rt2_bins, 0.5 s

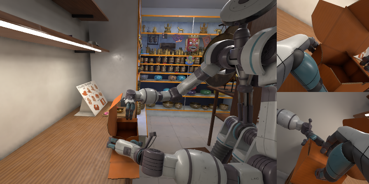R 664 -61 936, 1 61 -79, 2 79 61, 50, tips 22 23 153, 30 93 155, 6 94 155. L 670 144 889, 6 -93 -37, -100 -4 -8, 119, tips 20 23 146, 31 -142 144, 7 -139 150. Base. Camera 601 792 1316, 1 -98 -22, -100 -2 3

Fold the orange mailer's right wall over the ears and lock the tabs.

0 129 128 126 115 129 137 150 128 128 128 128 128 128 127 128 128 128 128 128 128 128 128 0 128 128 128 128 129 129 128 128 128 128 128 128
